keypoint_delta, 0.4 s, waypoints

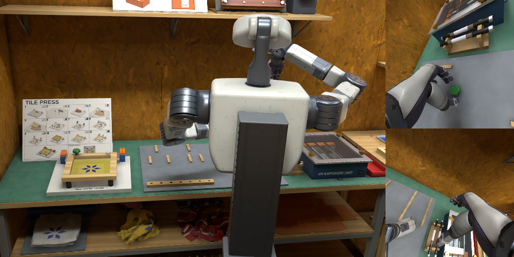R 364 463 1790, 0 100 0, 4 0 100, 96, tips 15 -12 123, 21 106 124, 4 106 125, -13 107 122, -28 104 102. L 299 818 1752, -2 100 0, -68 -1 -74, 46, tips 15 -16 124, 24 -77 125, 7 -77 125, -10 -41 66, -21 -39 59. Base. Camera 869, 1 36 93, 100 -4 0

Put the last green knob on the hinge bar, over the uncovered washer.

L496517499501501498508499504t500501500i500500500l501500499 B500500500
